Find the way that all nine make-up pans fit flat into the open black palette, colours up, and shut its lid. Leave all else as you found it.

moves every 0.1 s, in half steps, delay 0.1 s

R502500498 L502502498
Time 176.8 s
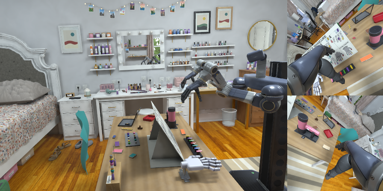C512 R602578684500600500400500502096t515488623i521606624m504606625r487607622l472604602e678576720 L576578557500600500600500498096t515512623i521394624m504394625r487393622l472396602e646573596

R502496498 L502498498
R502486496e496480498 L502488498e498480496
R502474496e496466498 L502472496e498466498
R502460498e496454498 L504460496e498454498
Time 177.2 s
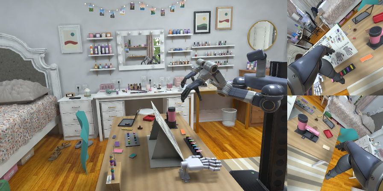C512 R602576684500600500400500502096t515488623i521606624m504606625r487607622l472604602e678574720 L576575557500600500600500498096t515512623i521394624m504394625r487393622l472396602e646572596

R502452498e494448497 L504452496e498448496
R502446498e495444495 L502448498e497444494
R502452498e496448498 L502454498e497448494
R502460496e496452498 L502462498e498454496
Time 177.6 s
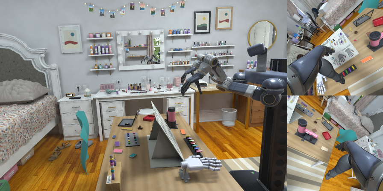C512 R602565684500600500400500502096t515488623i521606624m504606625r487607622l472604602e678564720 L576564557500600500600500498096t515512623i521394624m504394625r487393622l472396602e646562596

R502464496e496456498 L502464498e498456496
R502464498e496458498 L502464498e498458496
R502466498e496460498 L502468496e498460498
R504464498e496458498 L502466496e498458498
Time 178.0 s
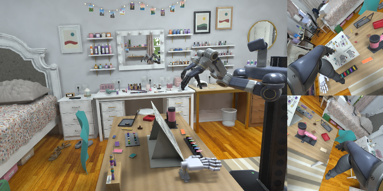C512 R602556684500600500400500502096t515488623i521606624m504606625r487607622l472604602e678554720 L576555557500600500600500498096t515512623i521394624m504394625r487393622l472396602e646551596

R502462496e496456498 L502464498e498456498
R502462498e498454498 L502462498e498456498
R502464498e498454498 L502462498e498456498
R502468498e498458500 L502468498e498458500
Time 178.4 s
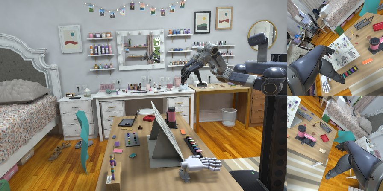C512 R602547684500600500400500502096t515488623i521606624m504606625r487607622l472604602e678545720 L576546557500600500600500498096t515512623i521394624m504394625r487393622l472396602e646542596

R502480496e498470500 L502482496e500470500
hold
R502500498 L502500498
hold
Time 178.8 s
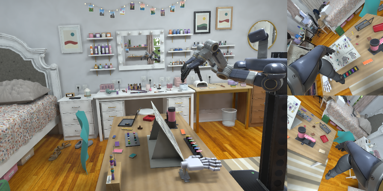C512 R602545684500600500400500502096t515488623i521606624m504606625r487607622l472604602e678542720 L576544557500600500600500498096t515512623i521394624m504394625r487393622l472396602e646539596

hold
hold
hold
Le485514488
Le472532479
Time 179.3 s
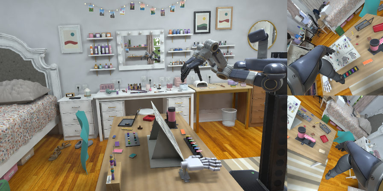C512 R602544684500600500400500502096t515488623i521606624m504606625r487607622l472604602e678542720 L576544557500600500600500498096t515512623i521394624m504394625r487393622l472396602e646539596

Le471534474
hold
L504502498
hold
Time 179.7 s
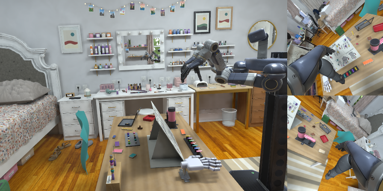C512 R602545684500600500400500502096t515488623i521606624m504606625r487607622l472604602e678542720 L576544557500600500600500498096t515512623i521394624m504394625r487393622l472396602e641546593

hold
hold
hold
Re482508496
Re463528492 Le495498493
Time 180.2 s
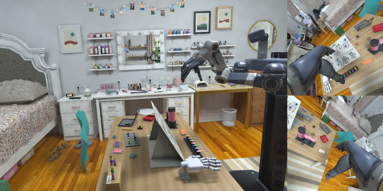C512 R602544684500600500400500502096t515488623i521606624m504606625r487607622l472604602e678542720 L576544557500600500600500498096t515512623i521394624m504394625r487393622l472396602e641546593

Re451538486
Re450536482
Re465520486
hold
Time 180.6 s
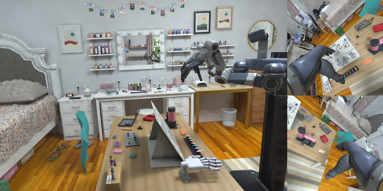C512 R602544684500600499400500502096t515488623i521606624m504606625r487607622l472604602e669551718 L576544557500600500600500498096t515512623i521394624m504394625r487393622l472396602e641546592

hold
hold
hold
hold
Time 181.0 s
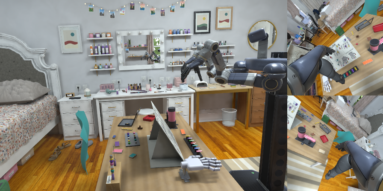C512 R602544684500600500400500502096t515488623i521606624m504606625r487607622l472604602e668551717 L576544557500600500600500498096t515512623i521394624m504394625r487393622l472396602e641546592

B503499502
B508496506
B515493511
B522490517
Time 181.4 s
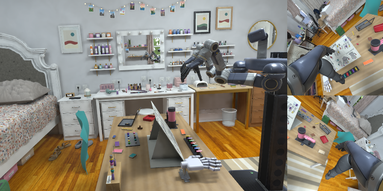C512 R598544683500600500400500500096t515488623i521606624m504606625r487607622l472604602e663551718 L574543556500600500600500500096t515512623i521394624m504394625r487393622l472396602e638546593

B529487522
B534485526
B540483529
B544481533
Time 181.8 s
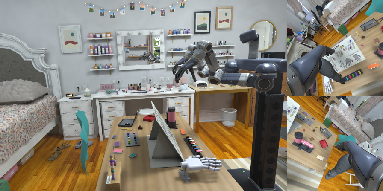C512 R576545680500600500400500492096t515488623i521606624m504606625r487607622l472604602e639551720 L563544552500600500600500508096t515512623i521394624m504394625r487393622l472396602e624546593

B548479536
B552478539
B555477541
B557477542
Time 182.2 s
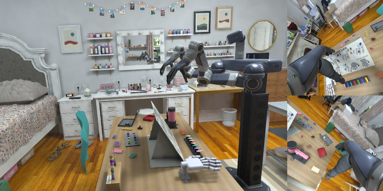C512 R545544672500600500402500481096t515488623i521606624m504606625r487607622l472604602e603551719 L546544543500600500598500519096t515512623i521394624m504394625r487393622l472396602e602546591

B557477543
B557476543
B556476542
B555477540
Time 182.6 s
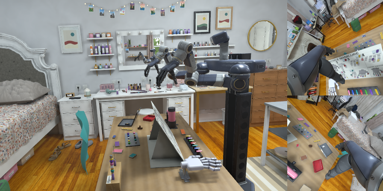C512 R515544660500600500405500470096t515488623i521606624m504606625r487607622l472604602e572551715 L532544532500600500595500531096t515512623i521394624m504394625r487393622l472396602e584546587

B552478538
B548480536
B544481534
B540483530
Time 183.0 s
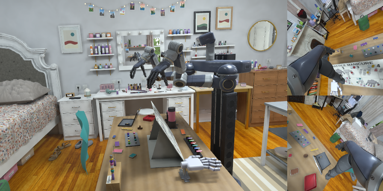C512 R486545646501600500409500459096t515488623i521606624m504606625r487607622l472604602e536551706 L517544521500600500591500541096t515512623i521394624m504394625r487393622l472396602e563546581

B534485526
B528488521
B522490516
B515493511
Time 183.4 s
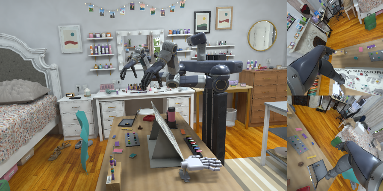C512 R469545635500600500412500452096t515488623i521606624m504606625r487607622l472604602e513551698 L510544512500600500588500548096t515512623i521394624m504394625r487393622l472396602e550546575

B508496507
hold
hold
hold
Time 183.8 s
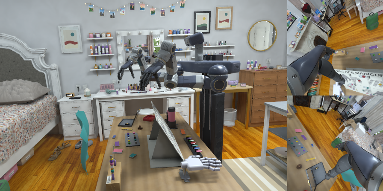C512 R466544632500600500413500451096t515488623i521606624m504606625r487607622l472604602e506551695 L509544510500600500587500549096t515512623i521394624m504394625r487393622l472396602e546546573

hold
hold
hold
hold
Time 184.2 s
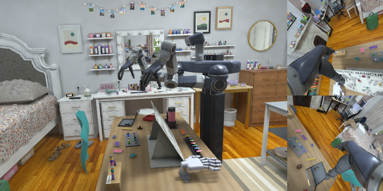C512 R466545632500600500413500451096t515488623i521606624m504606625r487607622l472604602e506551695 L508544510500600500587500549096t515512623i521394624m504394625r487393622l472396602e546546573

hold
hold
Ri499500500m500495500r500499500
Ri497500500m500471496r500482501l500495503
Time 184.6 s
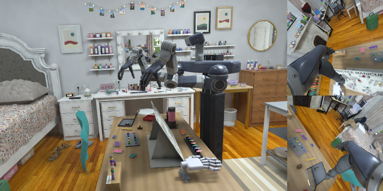C512 R466544632500600500413500451096t515488623i521606624m504605625r487606622l472604602e506551695 L509544510500600500587500549096t515512623i521394624m504394625r487393622l472396602e546546573

Ri495500500m501447477r501452490l503467506
Rm502449460r502438461l507440489
Ri497500500m502471456r502458450l507444460
Rm501490473r501484463l502473455
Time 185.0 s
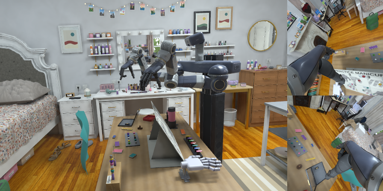C512 R466544632500600500413500451072t515488623i516604624m506546586r489541586l478543590e506551695 L508544510500600500587500549096t515512623i521394624m504394625r487393622l472396602e546546573

Rr501498482l501495473
Rm500499497
R504504498t500503501i500493502r500500495l501500496
R511516493500498500500t500511501i500484501e504496504
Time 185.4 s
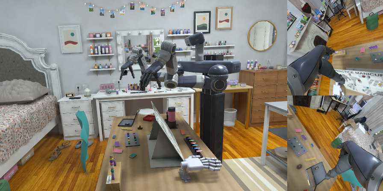C512 R466545632500600500413500451070t515488623i515603624m506543575r490539567l479538562e506551695 L508544510500600500587500549096t515512623i521394624m504394625r487393622l472396602e546546573

R520534486500496500500t500511501i500485501e514498520
R531556479500496500500t500512500i500490499e523500531
R541574473500494500500t500511500i500489500e519516526
R548588465500492500500t500512500i500488500e512540516
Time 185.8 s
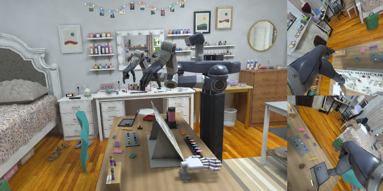C512 R470554629500600500414500448048t515502624i515587625m506543574r490540566l479539560e509552699 L508544510500600500587500549096t515512623i521394624m504394625r487393622l472396602e546546573

R551598462500490500500t500513500i500494500
R551600462500490500500t500510500i500495500
R553600462500490500500t500507500i500491499m500500499r500501499l500500499
R553600462500490500500t500499500i500498500m500501500r500501500e510558497
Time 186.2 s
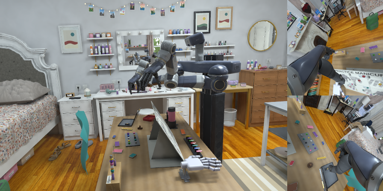C512 R482578619500600500419501441027t515517624i515575625m506543574r490540566l479539560e512568701 L508544510500600500587500549096t515512623i521394624m504394625r487393622l472396602e546546573

R553600462498490500500t500504499i500495499m500501500e515554496
R553600464500490502500t500501500i500503501m500500501r500500501e515564490
R553600464500490502500e518572482
R553600462500490500500e520566480
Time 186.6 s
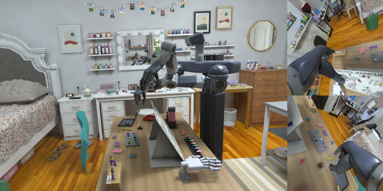C512 R493599611500600500424500435026t515518624i515575626m506544575r490540566l479539559e517583699 L508544510500600500587500549096t515512623i521394624m504394625r487393622l472396602e546546573

R553600462500490500500i500501500e524556483
R553600462500490500500e526552485
R553600464500492500500e526548485
R546594467500492500500e524540487
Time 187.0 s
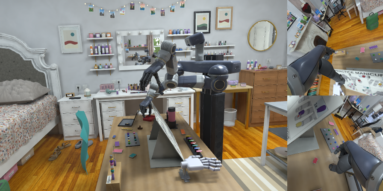C512 R503619604500600500428500430027t515518624i515576626m506544575r490540566l479539559e522593697 L508544510500600500587500549096t515512623i521394624m504394625r487393622l472396602e546546573

R539584472500492502500e521532490
R528566481500494502500e517520494
R517548490500496500500
R509526495
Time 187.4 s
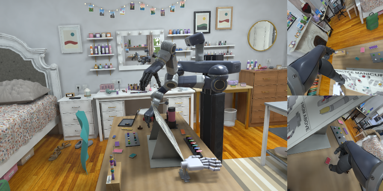C512 R510635598500600500432500427027t515518624i515576626m506544575r490540566l479539559e527601695 L508544510500600500587500549096t515512623i521394624m504394625r487393622l472396602e546546573

hold
hold
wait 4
R504504500
hold
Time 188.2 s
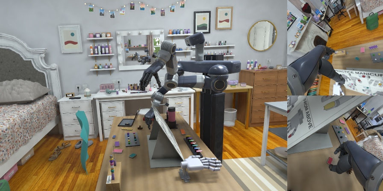C512 R511637598500600500432500427027t515518624i515576626m506544575r490540566l479539559e528602695 L508544510500600500587500549096t515512623i521394624m504394625r487393622l472396602e546546573

hold
hold
R502510500
R502520502
R502526502
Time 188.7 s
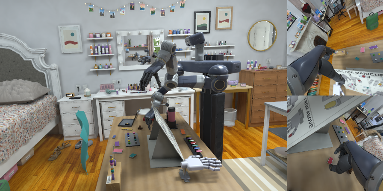C512 R511638598500600500432500427027t515518624i515576626m506544575r490540566l479539559e529602695 L508544510500600500587500549096t515512623i521394624m504394625r487393622l472396602e546546573

R504528502
R504528502
R502526500
R502520500500498500500
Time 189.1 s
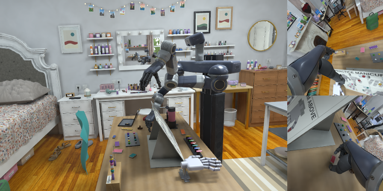C512 R511644598500600500432500426027t515518624i515576626m506544575r490540566l479539559e532603696 L508544510500600500587500549096t515512623i521394624m504394625r487393622l472396602e546546573

R502516500
R502518500
Ri500501500
hold
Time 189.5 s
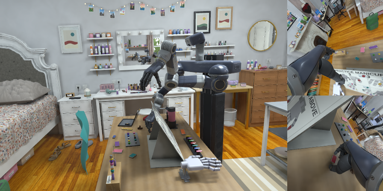C512 R511644598500600499433499426026t515518624i515575625m506544575r490540566l479539559e532603697 L509544510500600500587500549096t515512623i521394624m504394625r487393622l472396602e546546573

hold
R504510500t500504500i500497500
R506504501t500512500i500489500
R506502499t500512500
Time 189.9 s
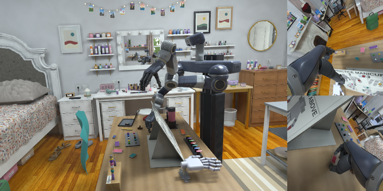C512 R511644598500600500433500426026t515518624i515575625m506544575r490540566l479539559e531603696 L509544510500600500587500549096t515512623i521394624m504394625r487393622l472396602e546546573

Rt500501500i501498500
Rt500505499i501494499m500500498r500500499l500501499
Rt501508498i502491498m500500497r500500497l501500497
Rm500500497l501501497
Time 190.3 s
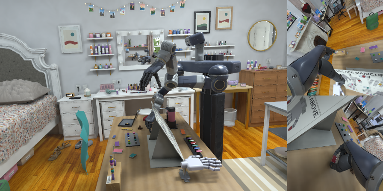C512 R511644598500600500433500426015t515526624i515569625m506543574r490540566l478539559e531603696 L508544510500600500587500549096t515512623i521394624m504394625r487393622l472396602e546546573

Rt501508498i501491498m500500497r500500497
R502498500m500500497r500500497l501500498
R502480500500504500500m500500497l500500498
R500456502500508500500m500500497r500500497l500500498
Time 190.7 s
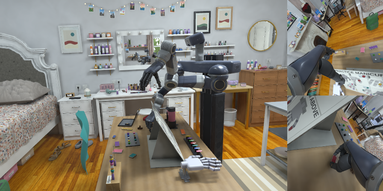C512 R511644598500600500433500426013t515527624i516567625m506544570r490540562l479540556e531603696 L508544510500600500587500549096t515512623i521394624m504394625r487393622l472396602e546546573

R494426501500516500500
R483406504500524502500i501492498m500500497r500501497l500501498
R461402508500528500500e443486453
R432410512500530500500m500500497r500501498l500501498e434468460
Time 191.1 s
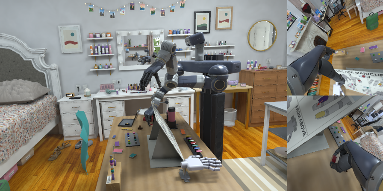C512 R508626599500600499423499436013t515527624i515567625m506544566r490541559l478540553e524603689 L509544510500600500587500549096t515512623i521394624m504394625r487393622l472396602e546546573

R405438517500532500500e449466474
R391470523500532500500e467470490
R385490539500532500500m500501499r500501499l500501499e483476506
R391498556500532502500e496482516
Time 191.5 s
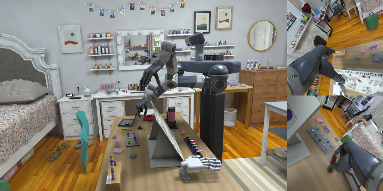C512 R489615602500600500411500454013t515527624i515567625m506544564r490541557l478541552e518598686 L508544510500600500587500549096t515512623i521394624m504394625r487393622l472396602e546546573

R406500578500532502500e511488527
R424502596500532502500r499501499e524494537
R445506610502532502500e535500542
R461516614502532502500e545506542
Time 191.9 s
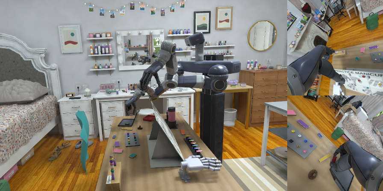C512 R467614622500600499402500480014t515527624i515567625m506545563r490542556l478542551e523597695 L508544510500600500587500549096t515512623i521394624m504394625r487393622l472396602e546546573

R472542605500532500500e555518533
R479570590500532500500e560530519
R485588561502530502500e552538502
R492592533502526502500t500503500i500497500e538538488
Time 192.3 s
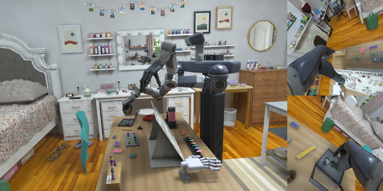C512 R461623642500600499400500501005t516533623i516561624m506545563r490543556l478542551e534601700 L509544510500600500587500549096t515512623i521394624m504394625r487393622l472396602e546546573

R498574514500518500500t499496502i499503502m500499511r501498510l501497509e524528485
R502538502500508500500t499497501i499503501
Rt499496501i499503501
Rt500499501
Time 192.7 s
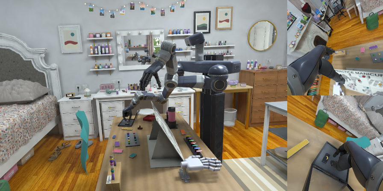C512 R459638646500600499401500514005t515532624i516562625m507543572r490540564l479539558e540608697 L508544510500600500587500550096t515512623i521394624m504394625r487393622l472396602e546546573

Rt500496501i500503501
R503498506500494500500t500489500i500511500
R506494517500484500500t500486500i500514500
R509490527500474500500
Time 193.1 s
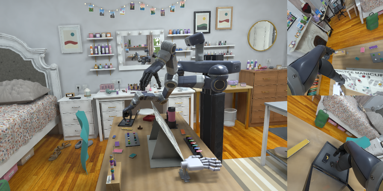C512 R460638647500600500401500513013t515527625i515567626m506544574r491541566l479539560e541608698 L508544510500600500587500549096t515512623i521394624m504394625r487393622l472396602e546546573

R510492535500468500500t500495500
R508494535500468500500
R507496529500474500500
R506498517500484502500e508482519
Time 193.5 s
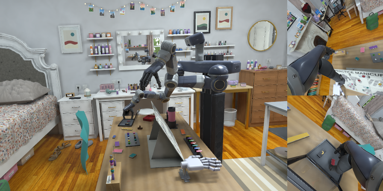C512 R461636655500600500401500489029t515517624i515578626m506544574r491541566l479539560e549604705 L509544510500600500587500549096t515512623i521394624m504394625r487393622l472396602e546546573

hold
R502500500500500500500
R502500498
hold
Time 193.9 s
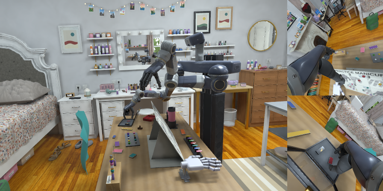C512 R461635656500600500401500484029t515516624i515578626m506544574r491541566l479539560e549603706 L508544510500600500587500549096t515512623i521394624m504394625r487393622l472396602e546546573

hold
R502512502500492500500t500501500i500498500
R502524504500484500500
R502528504500484500500
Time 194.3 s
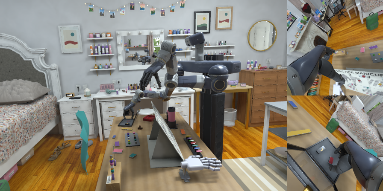C512 R461638657500600500402500478028t515517624i515576626m506544574r491541566l479539560e550603707 L508544510500600500587500549096t515512623i521394624m504394625r487393622l472396602e546546573

R504530504500486500500
R504526502
R502518500
R502510498
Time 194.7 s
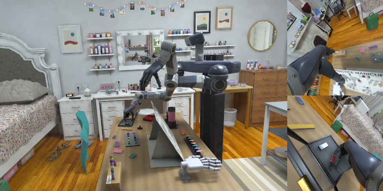C512 R461643657500600500404500472027t515517624i515576626m506544574r491541566l479539560e552604706 L508544510500600500587500549096t515512623i521394624m504394625r487393622l472396602e546546573

hold
hold
Rt500508500i500491500
Rt500512500i500488500
Rt500512500i500488500
